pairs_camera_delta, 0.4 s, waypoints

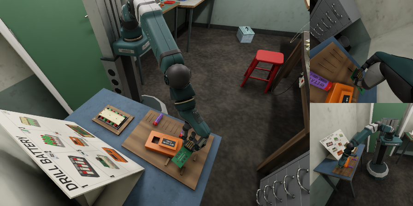R 121 144 475, -18 84 52, 72 47 -51, 13, tips 15 27 124, 15 64 125, 6 45 64. Base. Camera 522, -8 -69 -72

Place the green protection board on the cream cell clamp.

position x=-91 y=-45 z=+1 rotation rx=+14.0 ry=+20.6 rz=+9.4 grip=-13 thumb thumb_x=+1 thumb_y=+16 thumb_z=-4 index index_x=+2 index_y=-15 index_z=-5 middle middle_x=+0 middle_y=+0 middle_z=+0 | base forward=+0 left=+0 turn_left=+0.0
